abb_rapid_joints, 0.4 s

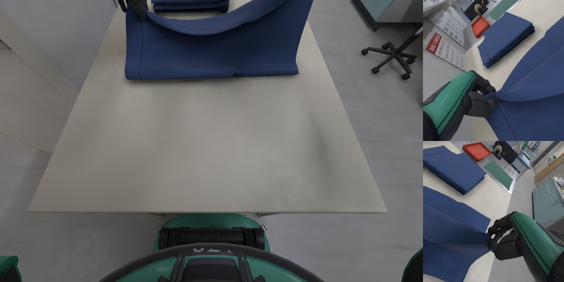R joints 120 48 -90 88 77 -74 42, 651 -212 185, -1 0 -100, 100 0 -1, 1, tips 18 42 123, 27 57 125, 5 59 125, -13 52 122, -28 53 110. L joints 97 44 -72 92 58 -78 46, 654 177 105, 0 1 -100, -100 0 0, 0, tips 17 -49 120, 19 -60 126, 3 -56 124, -12 -52 122, -27 -54 109. Torso joints 158. Base. Head 0 50. Camera 175 0 355, 44 0 -90, 0 -100 0
T_ROB_R: MoveAbsJ [120.3,47.5,-90.4,87.8,76.7,-74.4,42.2], vmax, fine, tool0;
T_ROB_R: g_MoveTo 1.1;
T_ROB_R: Set_thumb [18.4,41.6,122.7];
T_ROB_R: Set_index [26.6,56.8,124.8];
T_ROB_R: Set_middle [4.9,58.6,125.5];
T_ROB_R: Set_ring [-12.9,52.1,121.9];
T_ROB_R: Set_little [-27.9,53.2,109.5];
T_ROB_L: MoveAbsJ [96.9,43.7,-72.0,91.6,58.4,-77.6,46.0], vmax, fine, tool0;
T_ROB_L: g_MoveTo 0.0;
T_ROB_L: Set_thumb [16.5,-48.7,120.4];
T_ROB_L: Set_index [19.2,-60.2,125.9];
T_ROB_L: Set_middle [3.3,-56.0,124.3];
T_ROB_L: Set_ring [-12.2,-51.6,121.7];
T_ROB_L: Set_little [-27.3,-53.9,108.7];
Set_torso [157.6];
Set_base [0.0,0.0,0.0];
Set_head [0.0,50.0];

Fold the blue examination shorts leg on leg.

T_ROB_R: MoveAbsJ [118.4,44.9,-90.5,83.0,76.1,-72.3,40.4], vmax, fine, tool0;
T_ROB_R: g_MoveTo 0.0;
T_ROB_R: Set_thumb [21.4,76.5,102.3];
T_ROB_R: Set_index [19.5,36.5,114.7];
T_ROB_R: Set_middle [4.9,45.4,119.1];
T_ROB_R: Set_ring [-12.7,52.8,121.4];
T_ROB_R: Set_little [-27.8,53.7,109.5];
T_ROB_L: MoveAbsJ [96.9,42.0,-72.0,88.0,59.5,-77.7,44.0], vmax, fine, tool0;
T_ROB_L: Set_thumb [20.8,-76.4,102.3];
T_ROB_L: Set_index [19.9,-34.8,114.5];
T_ROB_L: Set_middle [4.4,-46.1,119.3];
T_ROB_L: Set_ring [-12.2,-51.5,121.7];
T_ROB_L: Set_little [-27.2,-54.7,108.7];
Set_base [-0.1,0.0,0.0];
Set_head [0.1,49.8];
